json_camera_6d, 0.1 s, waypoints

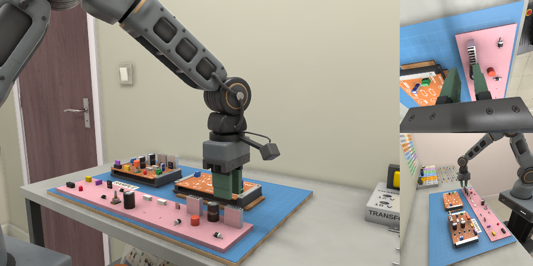R 55 113 630, 2 98 18, -59 15 -79, 24. Base. Camera 306, -1 -99 -17
{"arm": {"position": [0.055, 0.113, 0.630], "rotation": [0.806, 0.088, -0.585, -0.591, 0.153, -0.792], "gripper": 0.024}, "base": [0.000, 0.000, 0.000]}

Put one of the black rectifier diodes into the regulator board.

{"arm": {"position": [0.037, 0.136, 0.579], "rotation": [0.810, 0.087, -0.579, -0.586, 0.144, -0.798], "gripper": 0.024}, "base": [0.001, 0.000, -0.001]}
